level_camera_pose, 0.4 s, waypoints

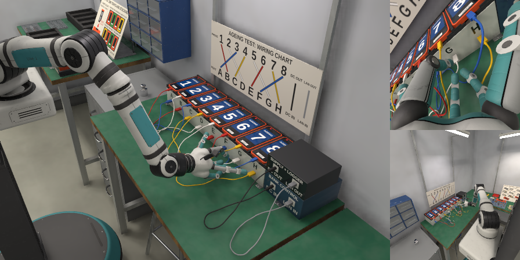R 93 796 968, 78 35 52, -33 93 -13, 22, tips 0 -19 146, 113 -36 129, 11 15 146, -11 16 147, -112 -37 129. Base. Camera 861, -1 57 82, 100 1 0
R523699492578535552467593487022t500500500i500500500m500500500r500500500l500500500 B500500500

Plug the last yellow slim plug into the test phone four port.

R526701494579531552470595489022t500499500i501500500
